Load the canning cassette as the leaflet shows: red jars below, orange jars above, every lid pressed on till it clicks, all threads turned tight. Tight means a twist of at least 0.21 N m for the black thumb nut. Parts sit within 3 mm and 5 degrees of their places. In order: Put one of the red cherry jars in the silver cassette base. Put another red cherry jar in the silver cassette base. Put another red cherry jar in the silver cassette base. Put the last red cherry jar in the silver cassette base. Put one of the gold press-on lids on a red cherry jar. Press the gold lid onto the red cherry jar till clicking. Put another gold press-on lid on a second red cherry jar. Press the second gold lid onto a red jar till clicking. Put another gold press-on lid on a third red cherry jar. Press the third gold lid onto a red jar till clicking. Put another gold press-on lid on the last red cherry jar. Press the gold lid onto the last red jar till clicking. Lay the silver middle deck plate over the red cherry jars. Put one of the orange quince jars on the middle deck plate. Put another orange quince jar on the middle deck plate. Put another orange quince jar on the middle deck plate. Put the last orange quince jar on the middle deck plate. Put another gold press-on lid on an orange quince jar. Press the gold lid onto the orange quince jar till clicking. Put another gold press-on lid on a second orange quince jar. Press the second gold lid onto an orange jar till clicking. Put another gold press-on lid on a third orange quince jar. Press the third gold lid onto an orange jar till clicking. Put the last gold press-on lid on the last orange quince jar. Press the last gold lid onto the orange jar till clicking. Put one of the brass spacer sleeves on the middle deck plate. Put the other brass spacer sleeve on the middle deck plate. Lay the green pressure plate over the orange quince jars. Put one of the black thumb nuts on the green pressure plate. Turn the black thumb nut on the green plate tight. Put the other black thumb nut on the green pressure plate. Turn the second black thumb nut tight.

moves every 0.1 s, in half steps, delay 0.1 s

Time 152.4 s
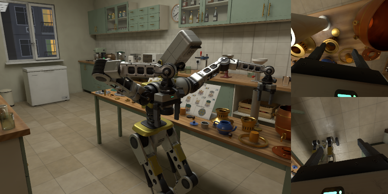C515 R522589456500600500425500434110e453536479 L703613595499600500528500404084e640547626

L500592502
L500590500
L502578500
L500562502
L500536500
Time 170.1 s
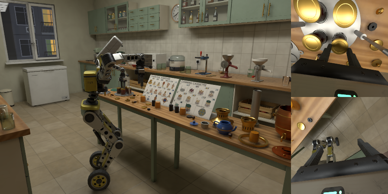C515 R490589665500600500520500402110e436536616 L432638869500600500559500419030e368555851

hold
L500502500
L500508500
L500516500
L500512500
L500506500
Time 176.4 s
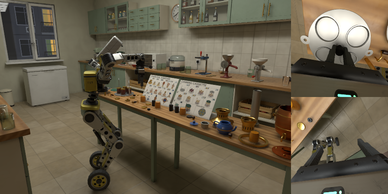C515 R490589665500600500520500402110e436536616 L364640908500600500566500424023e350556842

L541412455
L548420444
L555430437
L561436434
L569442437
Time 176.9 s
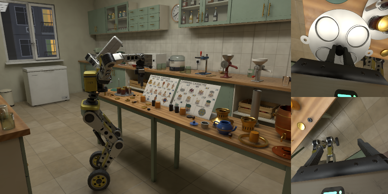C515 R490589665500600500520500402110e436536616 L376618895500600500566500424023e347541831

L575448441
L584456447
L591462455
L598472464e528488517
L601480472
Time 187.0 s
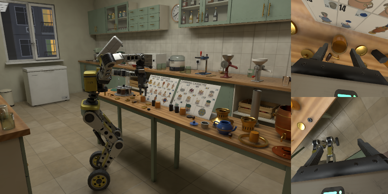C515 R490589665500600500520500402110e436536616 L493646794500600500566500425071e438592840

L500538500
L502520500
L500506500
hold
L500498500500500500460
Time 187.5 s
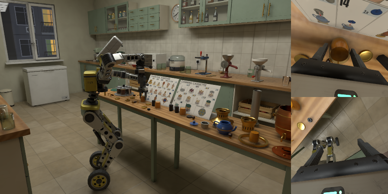C515 R490589665500600500520500402110e436536616 L493653794500600500566500424071e438594840

L500500500500500500460
L500500500500500500460
L500500500500500500490
L500500500500500500490
L500500500500500500490
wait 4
L500474500
L500444500
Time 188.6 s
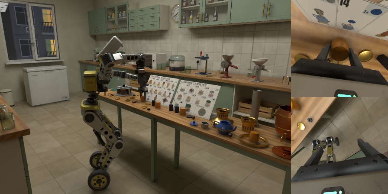C515 R490589665500600500520500402110e436536616 L493653794500600500566500424057e438594840

L502412500
L500396504
L498390518
L494396537
L493414561
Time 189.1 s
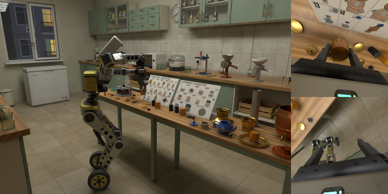C515 R490589665500600500520500402110e436536616 L493628797500600500565500424057e437583843

L492432584
L488452598
L486466604e451478530
L487474608
L485474609
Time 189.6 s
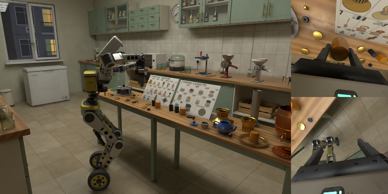C515 R490589665500600500520500402110e436536616 L490614821500600499565500424057e426577850

L479476607
L471478606
L460482604
L454486600
L445490595
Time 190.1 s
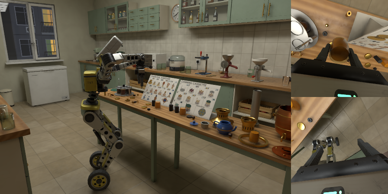C515 R490589665500600500520500402110e436536616 L482609849500600499565499424057e413576855

L439494592
L432498591
L430500587
L425502582
L421504578
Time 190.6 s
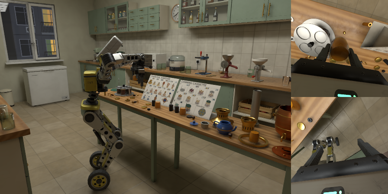C515 R490589665500600500520500402110e436536616 L465608873500600499565500424057e397576858

L419506576
L416506573
L416508569
L417508566
L434508552
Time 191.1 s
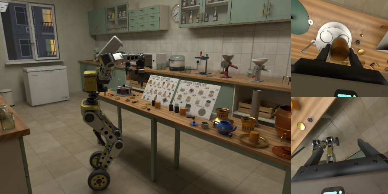C515 R490589665500600500520500402110e436536616 L443610893500600499565499424057e383575857

L452504538
L476502519
hold
L500498498
hold
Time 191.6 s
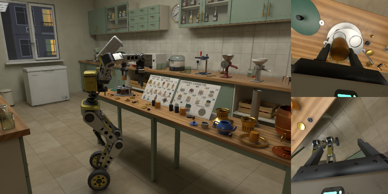C515 R490589665500600500520500402110e436536616 L435612900500600500565500424057e380575857

L500498500
hold
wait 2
L500520498
L500544498
L498564500
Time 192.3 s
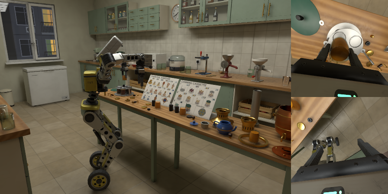C515 R490589665500600500520500402110e436536616 L435615900500600500566500424057e379575857

L498568500
L498554500
L500536500
L500526498
L500522498500500500511
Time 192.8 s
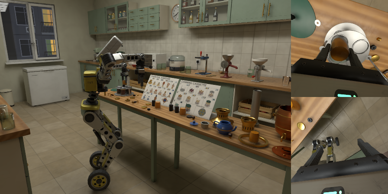C515 R490589665500600500520500402110e436536616 L435629900500600500566500424057e377575857

L500512500
hold
hold
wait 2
L500476500
L500448500
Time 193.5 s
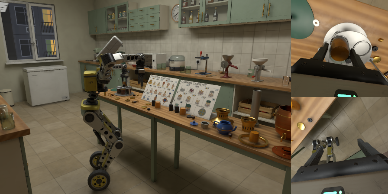C515 R490589665500600500520500402110e436536616 L434631900500600500566500425068e377575857

L500420500
L505406495500500500503
L523414475
L543436455
L561466436
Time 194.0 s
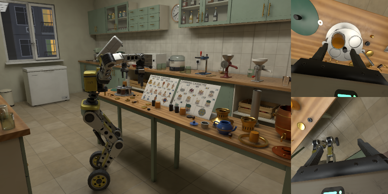C515 R490589665500600500520500402110e436536616 L438610896500600500566499425071e381575857

L570488427
L575500420
Re500502500 L575502420e543498503
L575500420
L575498422
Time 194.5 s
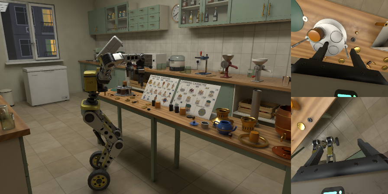C515 R490589665500600500520500402110e436536616 L456607876500600500566500425071e392575858

L573502423
L573502423
L573500423500498500500
L575500420
L575500422
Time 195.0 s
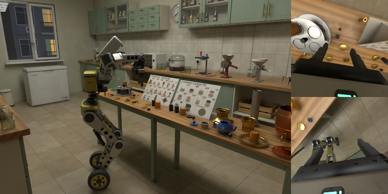C515 R490589665500600500520500402110e436536616 L476607856500600500566500425071e410575856

L573500423
L571500425
L568500427e567488470
L555500441e551480474
L539500457e536484480
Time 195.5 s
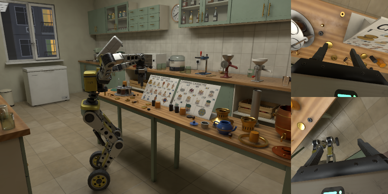C515 R490589665500600500520500402110e437535616 L495607835499600500566500425071e429573849

L521500477
hold
hold
hold
B500500498
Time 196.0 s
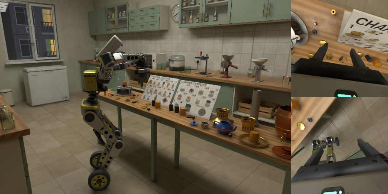C515 R490589665500600500520500402110e437535616 L499607831500600500566500425071e431572847

B500500491
B500500482
B500500473
R500500498 L502500498 B500500464
B500500455
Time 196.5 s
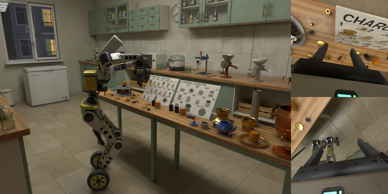C515 R486589659500600500514500401110e428535613 L505607825500600500562500421071e441572844

B500500447
B500500440
R498500498 B500500434
L500500498 B500500428
B500500424
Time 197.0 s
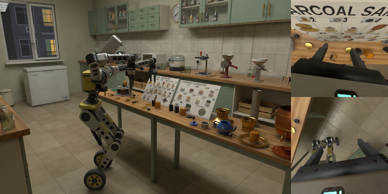C515 R469589640500600500493500400110e401536607 L523607798500600500543500410071e466572829

B500500421
L502500500 B500500419
B500500417
B500500417
B500500418
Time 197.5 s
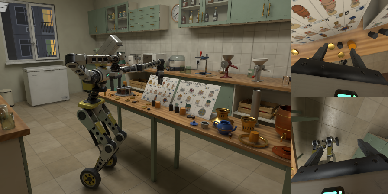C515 R439589621500600500463500407110e364536610 L539607755500600500514500401071e493572802

B500500421
B500500424
B500500428
B500500433
L500500502 B500500440
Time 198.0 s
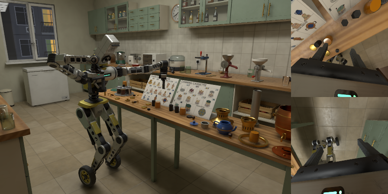C515 R408589612500600500439500421110e333536622 L541607712500600500486500401071e510572771

B500500447
R502500500 L500500502 B500500455
B500500463
L500500502 B500500472
B500500482
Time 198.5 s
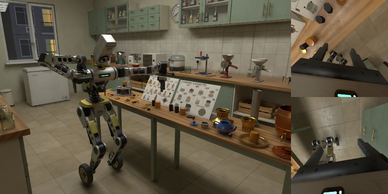C515 R388589610500600500426500433110e318535632 L536607687500600500469500405071e516572752

R502500502 L500500502 B500500491
B502500498
B507500500
B514500500
B521500500
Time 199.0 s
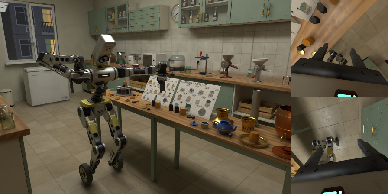C515 R386589610500600500424500435110e318535631 L536607683500600500467500406071e518572748

L502502500 B528500500
B534500500
B540500500
B545500500
B550500500
